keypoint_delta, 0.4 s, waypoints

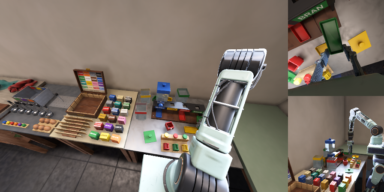R 467 729 342, 0 100 -1, 96 0 -28, 55. Base. Camera 831, 0 74 68, 100 0 0

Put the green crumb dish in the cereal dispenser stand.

R494514551504499492498500514
